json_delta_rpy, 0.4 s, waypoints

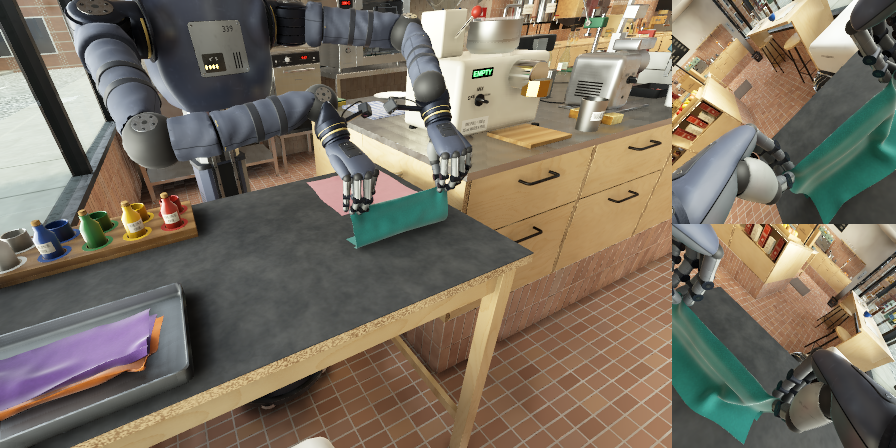R 540 74 102, 4 -1 -100, 100 -4 4, 0, tips 15 35 124, 21 50 125, 4 50 126, -13 47 121, -28 49 110. L 586 268 102, 5 -1 -100, -91 40 -5, 0, tips 15 -41 123, 21 -54 125, 4 -54 124, -13 -50 122, -27 -52 109. Base. Camera 1002 -326 422, -70 50 -51, 61 79 -6

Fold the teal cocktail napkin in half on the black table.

{"right": {"position": {"x": 19.7, "y": -3.9, "z": -19.5}, "rotation": {"roll": 0.0, "pitch": 0.0, "yaw": -0.1}, "thumb": {"thumb_x": 0.9, "thumb_y": 8.4, "thumb_z": -2.0}, "index": {"index_x": -1.3, "index_y": -6.7, "index_z": -1.9}, "middle": {"middle_x": -0.1, "middle_y": -3.2, "middle_z": -2.6}, "ring": {"ring_x": 0.0, "ring_y": 0.4, "ring_z": 0.1}, "little": {"little_x": 0.1, "little_y": 0.0, "little_z": 0.0}}, "left": {"position": {"x": 20.0, "y": -5.6, "z": -19.0}, "rotation": {"roll": 0.0, "pitch": -0.1, "yaw": 0.0}, "thumb": {"thumb_x": 0.8, "thumb_y": -5.5, "thumb_z": -1.9}, "index": {"index_x": -0.4, "index_y": 4.8, "index_z": -1.8}, "middle": {"middle_x": 0.1, "middle_y": 1.2, "middle_z": -0.6}, "ring": {"ring_x": 0.0, "ring_y": 0.1, "ring_z": 0.0}, "little": {"little_x": 0.4, "little_y": -0.7, "little_z": 0.0}}}
